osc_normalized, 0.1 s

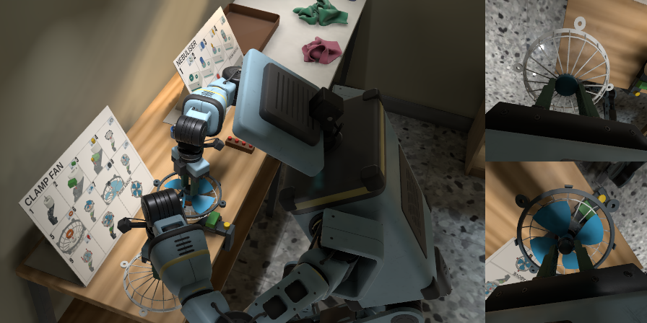R 477 -11 144, 0 0 -100, -78 63 0, 32. L 465 308 196, 1 0 -100, -17 -99 0, 39. Base. Camera 229 1087 1303, 7 -73 -68, -98 -17 8

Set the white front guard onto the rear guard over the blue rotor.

[0.000, 0.000, 0.003, -0.001, 0.001, 0.009, 1.00, 0.000, 0.000, 0.000, 0.000, 0.000, 0.000, 1.00, 0.000, 0.000, 0.000]
